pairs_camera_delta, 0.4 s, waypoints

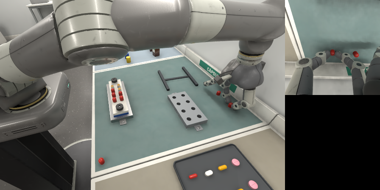R 339 26 524, 17 73 66, -24 -62 74, 11, tips 0 -18 176, 30 123 158, 0 16 178, -30 123 159. Base. Camera 407, -6 -76 -65

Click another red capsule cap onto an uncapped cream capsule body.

position x=-8 y=-33 z=-26 rotation rx=+0.0 ry=+0.4 rz=+0.4 grip=-11 thumb thumb_x=+0 thumb_y=+8 thumb_z=-4 index index_x=+0 index_y=-13 index_z=+10 middle middle_x=+0 middle_y=-14 middle_z=-6 ring ring_x=+0 ring_y=-12 ring_z=+10 | base forward=+0 left=+0 turn_left=+0.0
